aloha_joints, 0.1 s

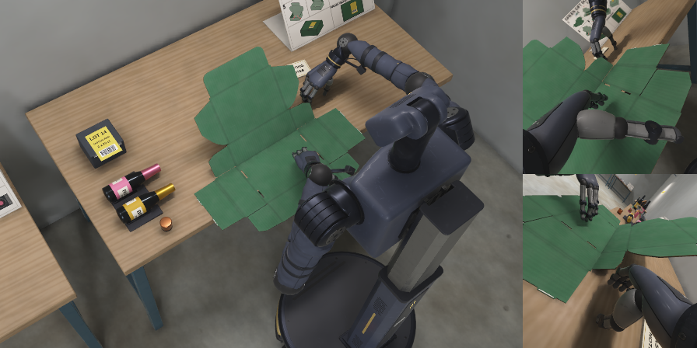R joints 50 34 -48 51 98 -79 -89, 583 -251 807, -1 9 -100, 0 100 9, 61, tips 15 9 124, 21 85 125, 4 85 125, -13 85 122, -27 84 111. L joints 0 12 -51 123 -11 -74 26, 356 -29 808, 10 -4 -99, -88 47 -11, 96, tips 97 16 85, 22 -114 120, 4 -112 124, -13 -110 121, -30 -109 99. Torso joints 714. Base. Camera -336 769 2502, 39 -34 -86, -60 -80 4
[0.003, 0.217, -0.894, 2.141, -0.186, -1.292, 0.452, 1.00, 0.097, 0.016, 0.085, 0.022, -0.114, 0.120, 0.004, -0.112, 0.124, -0.013, -0.110, 0.121, -0.030, -0.109, 0.099, 0.880, 0.596, -0.846, 0.899, 1.712, -1.384, -1.562, 0.63, 0.015, 0.009, 0.124, 0.021, 0.085, 0.125, 0.004, 0.085, 0.125, -0.013, 0.085, 0.122, -0.027, 0.084, 0.111, 0.714, 0.000, 0.000, 0.000]

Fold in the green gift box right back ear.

[0.102, 0.307, -0.848, 2.139, 0.058, -1.256, 0.323, 1.00, 0.019, 0.013, 0.123, 0.021, -0.105, 0.124, 0.004, -0.107, 0.126, -0.013, -0.107, 0.121, -0.028, -0.105, 0.102, 0.920, 0.549, -0.858, 0.810, 1.688, -1.393, -1.596, 0.63, 0.015, 0.009, 0.124, 0.021, 0.084, 0.125, 0.004, 0.085, 0.125, -0.013, 0.085, 0.122, -0.027, 0.087, 0.110, 0.714, 0.000, 0.000, 0.000]
